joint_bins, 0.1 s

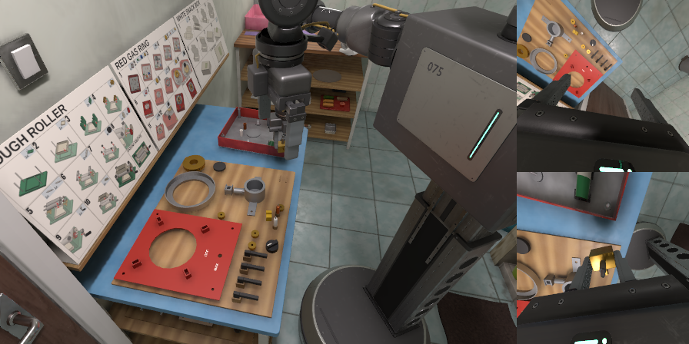R joints 84 80 -115 138 -69 -24 63, 260 -432 126, 0 0 -100, -99 15 0, 39. L joints 143 -9 -118 89 -52 53 -167, 455 -48 487, 0 0 -100, 0 100 0, 110. Torso joints 854. Base. Camera 621 331 779, -24 -69 -69, -94 33 0

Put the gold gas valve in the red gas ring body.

126 137 130 125 129 130 151 68 128 128 128 128 128 128 128 255 128 128 128 128
